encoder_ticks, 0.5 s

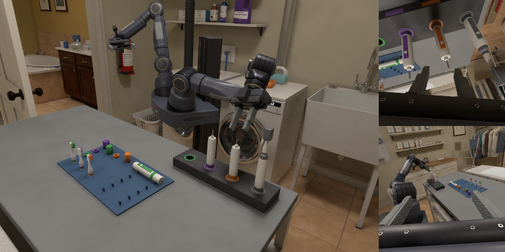R joints 22 2 5 119 59 94 59, 315 -117 335, -5 100 -7, 100 5 -8, 110. L joints 129 81 143 77 89 -87 135, 97 769 198, 56 39 -73, -27 92 29, 45. Torso joints 522. Base. Camera 507 1372 502, -35 -85 -40, -93 36 3
2298,2072,2102,3403,2718,3112,2723,110,3519,2965,3670,2924,3056,1062,3586,45,522,0,0,2048

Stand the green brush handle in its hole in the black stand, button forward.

2298,2072,2102,3403,2718,3112,2723,110,3435,2799,3517,3076,2942,1021,3565,45,522,0,0,2048
